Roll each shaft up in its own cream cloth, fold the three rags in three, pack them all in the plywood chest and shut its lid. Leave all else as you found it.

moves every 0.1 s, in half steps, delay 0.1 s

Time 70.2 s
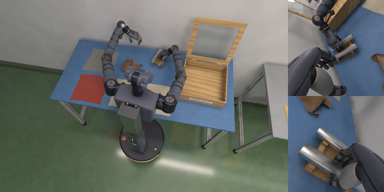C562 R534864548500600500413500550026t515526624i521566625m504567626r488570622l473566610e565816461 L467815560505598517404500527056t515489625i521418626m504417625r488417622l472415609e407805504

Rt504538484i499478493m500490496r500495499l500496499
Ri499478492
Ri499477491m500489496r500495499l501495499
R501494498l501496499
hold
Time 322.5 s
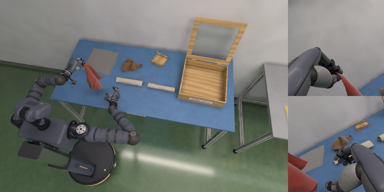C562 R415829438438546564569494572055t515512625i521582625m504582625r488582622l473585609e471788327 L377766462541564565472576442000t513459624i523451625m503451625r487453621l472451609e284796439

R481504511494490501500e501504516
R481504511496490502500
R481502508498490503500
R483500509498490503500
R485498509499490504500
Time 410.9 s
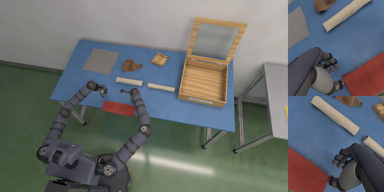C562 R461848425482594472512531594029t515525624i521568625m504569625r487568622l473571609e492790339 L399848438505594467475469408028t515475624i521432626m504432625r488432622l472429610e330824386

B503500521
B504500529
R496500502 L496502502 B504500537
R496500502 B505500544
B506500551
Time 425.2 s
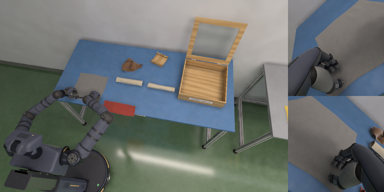C562 R369870439495600504516497599021t515529625i521564625m504565625r487565622l473567609e426794362 L320870449506600502471504404021t515471625i521435626m504435625r488436622l472433610e241847388

R484508455 L484510452499498502500
R484508455498498499500 L484510452499498502500
R487508465 L487508462
R494508482 L493508479
Rt500496501
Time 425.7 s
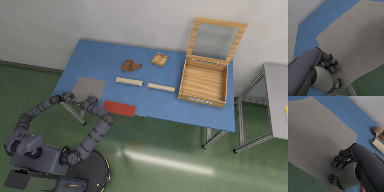C562 R365870428495600504514497599022t515528625i521564625m504565625r487565622l473567609e428794360 L317870438506600502473504404022t515472625i521435626m504435625r488436622l472433610e236850385

R502506501
Rt499500500 Lt500501500
hold
Rt499501499 Lt500499500m500499501
Rt500502499
Rt500501499i500501500m500501500r500501500l500501500 Li500499500m500498501r500498500l500499500
R502492497500500500500t500492500i500510500m500510500r500509500l500509500 L498492499t500508500i500491500m499488501r500490500l500491500
R503472490502500501500t500490500m500512500 L494472495t500510499m499486501
R502468481510500500500t500493500i500507500m500509500e515482481 L487466487507500498500t500507499m500491500
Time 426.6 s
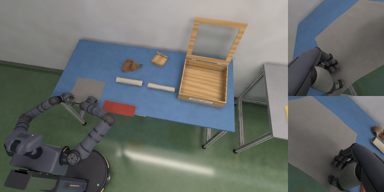C562 R366869428495600504514497599032t515523624i521569626m504570625r487570622l472572610e429793359 L316869437506600501473503404032t515477625i521431626m504430626r488430622l472428610e235849385

R501482470522500497500t500499500m500502500 L483478476521500493500t500501500m500499500
R500494464532498495500 L481492472530500491500t500498500i500499500m501502499
R499500466532498495500 L481500472533500490500
R502504468532498495500m500499500 L481502472531502489500
R502504468534498496500e516530489 L482504471531502489500
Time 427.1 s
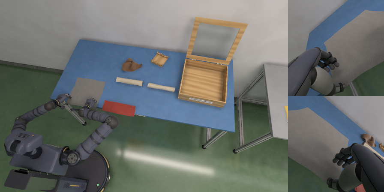C562 R366865420498596528512473595039t515520624i521574625m504574625r487574622l473576609e435797354 L312865431513596524474527407039t515480625i521426626m504426625r488426622l472424610e224853376

R500502464532498497500 L481502470530502491500
R500502464531500496500 L481502470530502491500
R500504467532500495500 L481504472531500489500e458514450
R500506467532498495500 L482506474531500489500
R500512474532498495500 L484510478532500492500
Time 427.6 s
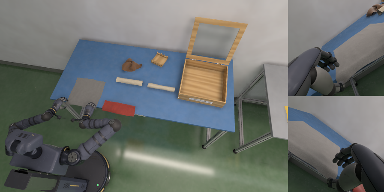C562 R367865412500583556510445583039t515520624i521574625m504574625r487574622l473576609e437807353 L307865425522583551477555420039t515480624i521426626m504426625r488426622l472424610e212858362

R501520483533500493500 L489520484532500492500
R499528492533500493500e499590492 L496528492532500492500
R500534497533500493500e501598483 L497534498532500492500
R502538497532500492500e494584485 L500536497533500493500
R500536497532500492500e487576487 L500536497533500493500
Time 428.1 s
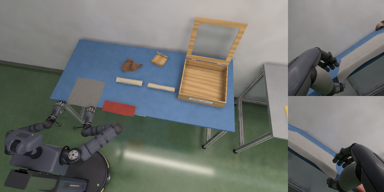C562 R367870409504562578506422562039t515520624i521574625m504574625r487574622l473576609e436828351 L305870422527562573481578440039t515480624i521426626m504426625r488426622l472424610e210865348

R498526499525500494500e490554490 L500526497525502494500
hold
R500504500 L500502500503500500500
hold
hold
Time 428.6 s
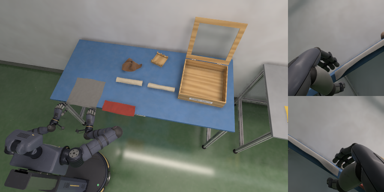C562 R367874409505550586503414550039t515520624i521574625m504574625r487574622l473576609e435835350 L305874422529550581483586452039t515480624i521426626m504426625r488426622l472424610e211868345

hold
R506500512e505504491 L503500512
R511502521e509510482 L507502523502498501500
R513504525 L509504527
R512504527 L509502527
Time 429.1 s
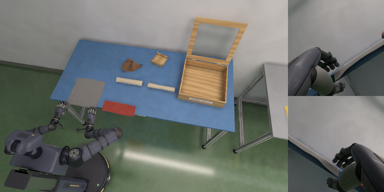C562 R368875412505551586503414550039t515520624i521574625m504574625r487574622l473576609e436836348 L306875425528550582483587453039t515480624i521426626m504426625r488426622l472424610e212869346

R509500527 L506500528
R506498528 L505500526
R506496528 L505496526
R506496525 L505494526
R503486515 L505486516
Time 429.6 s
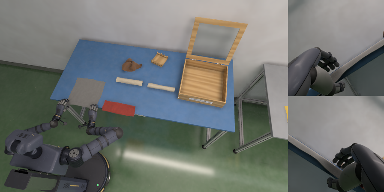C562 R370875421505550586503414550039t515520624i521574625m504574625r487574622l473576609e436835348 L308875434528550582483587453039t515480624i521426626m504426625r488426622l472424610e216870350

R501476506e502484504 L502476507
R502470501e503482502 L500472500
R500472500e506484499 L498474499
R500484500 L500482500
R500496500
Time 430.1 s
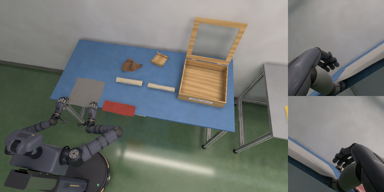C562 R370868422505550586503414550039t515520624i521574625m504574625r487574622l473576609e438831348 L308868434528550582483587453039t515480624i521426626m504426625r488426622l472424610e216868352

hold
hold
R499496494t500504500i500495500m500496500r500495500l500497500 L499498494t500496500i500505500m500504500r500505500l501503500
R497494490t500505500m500495500r500494500l500496500 L497496490t500495500r500506500l501504500
Rt500505500i500494500r500494500l500496500 L498496493t500495500i500506500m500504500r500506500
R500498497t500505500i500494500m500495500r500494500l500496500 Lt500495500i500506500m500504500r500506500l500504500
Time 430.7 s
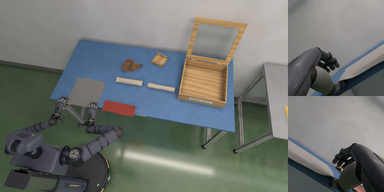C562 R370868420505550586503414550031t515523624i521569626m504570625r487569622l472573609e438831348 L308868433528550582483587453032t515477624i521431626m504429625r488430622l473427610e215868352

Rt500504500i500494500m500495500r500494500l500495500 Lt500496500i500506500m500504500r500506500l500504500
R500500500t500504500i500494500m500495500r500494500l500495500 Lt500496500i500506500m500504500r500506500l500504500
Rt500504500i500494500m500495500r500494500l500495500 Lt500495500i500506500m500504500r500506500l500505500
Rt500505500i500494500m500495500r500494500l500494500 Lt500495500i500506500m500504500r500506500l500506500
Rt500505500i500494500m500495500r500494500l500494500 Lt500495500i500506500m499504500r500506500l500506500
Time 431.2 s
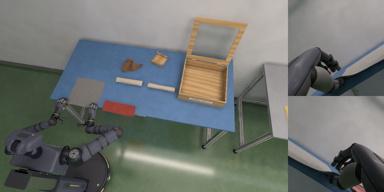C562 R370868420505550586503414550017t515529624i521560626m504563625r487560622l472566609e438831348 L308868433528550582483587453018t515470625i521439626m505435625r488439622l473433610e215868352

Rt500505500i500494500m500495500r500494500l500494500 Lt500495500i500506500m499504500r500506500l500506500
Rt500505500i500494500m500495500r500494500l500494500 Lt500495500i500506500m500504501r500506500l500506500
Rt500505500i500493499m500495500r500494499l500494500 Lt500495500i500507499m500505500r500506499l500506500
Rt500505500i500493499m500495500r500494499l500494500 Lt500495500i500507499m500505500r500506499l500506499
Rt500505500i500494499m500495500r500495500l500494500 Lt500495500i500506499m500506500r500506500l500506499
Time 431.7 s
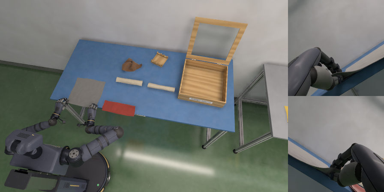C562 R370868420505550586503414550002t515536625i521551626m504555625r487551622l472556610e438831348 L308868433528550582483587453003t515463625i521449626m504442625r487448622l472443610e215868352

Rt500506500m500495500l501494500 Lt500494500m500505500l500506500
Rt500508500m500495500 Lt500492499m500505500r500502500l500505500
Rt500506498i499497499m500499499 Lt500496499i500502500m500506500
Rt501513496i499493498m500498499 Lm500506500
Rt502520493i499490496m500496498 Lt501493498i499504499m500501499
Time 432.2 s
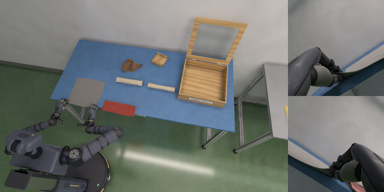C562 R370868420505550586503414550000t514537626i521550625m504550625r487547622l473549610e438831348 L308868433528550582483587453000t515462626i522449626m504449626r487453622l472451609e215868352

Rt503524491i499488495m500494498 Lt501486496i499508498m501501498
Ri498488495 Lt502479493i498511496m501502497
Lt502478491i498512495m501504497
Lt502479492
hold
Li500513495
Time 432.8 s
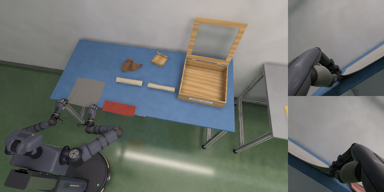C562 R370868420505550586503414550000t514540625i522550626m503549625r487547622l473549610e438831348 L308868433528550582483587453000t514460625i521449626m504449625r487453622l472451609e215868352

Lm500505498
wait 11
R496496479 L496496479
R492494461 L491494460e481492485
R491494453 L488492453
R491494453e501508493 L488492453
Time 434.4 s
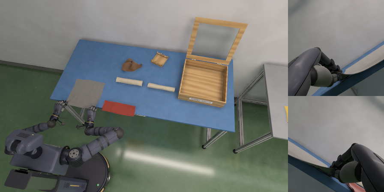C562 R369867413505551586503414550000t514540625i522550626m503549625r487547622l473549610e439832346 L307867426528550582483587453000t515460625i521449626m504449625r487453622l472451609e212867349

R490494454e498508496 L490494454
R489496456 L490498454
R490496454e501520486 L490496454
R490496454e504530475 L490496454
R490498454e503538470 L490498454
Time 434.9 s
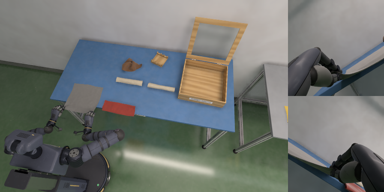C562 R367865401505551586503414550000t514540625i522550626m503549625r487547622l473549610e440837342 L304865414528550582483587453000t515460625i521449626m504449625r487453622l472451609e207866343

R490498457e502534471 L490498457
R494498475e501520483 L494498475
L499500492
R500500500 L500502500
hold
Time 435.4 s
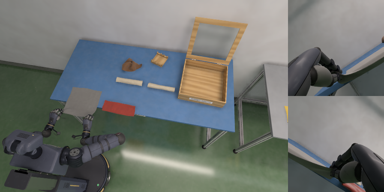C562 R365865395505550586503414550000t514540625i522550626m503549625r487547622l473549610e440841339 L303865408528550582483587453000t515460625i521449626m504449625r487453622l472451609e205865339

R500500500
R500498503 L500496503497500500500
R503488515488500503500 L503486515486500502500
R508476529472500506500 L505474529474500505500
R509468535467500507500 L509470535467500507500
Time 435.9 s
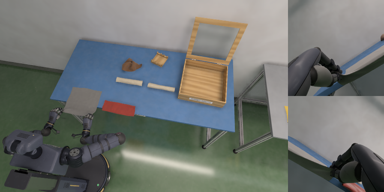C562 R366863398504559581505419559000t514540625i522550626m503549625r487547622l473549610e442837339 L303863411527559576482581444000t514460625i521449626m504449625r487453622l472451609e206864344

R507468533467500507500 L509470535465500509500
R507474533467500507500t503521492e510446510 L508474532465500509500
R507478533465500509500e510444510 L508478532467500507500
R509482535465500509500e507450508 L509482535467500507500e524468567
R509486535467500507500e505454506 L509486535465500509500
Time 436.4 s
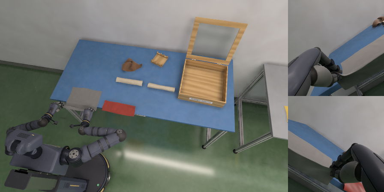C562 R367857406500580561509440579000t514540625i522550626m503549625r487547622l473549610e444826341 L305857419523579556478561424000t514460625i521449626m504449625r487453622l472451609e211860358

R509488535467500507500 L509486535465500509500
R509488535465500509500 L507488533467500507500
R507488533465500509500 L507488533467500507500
R507490533467500507500 L509490535467500507500
R507494533467500507500 L509494535467500507500
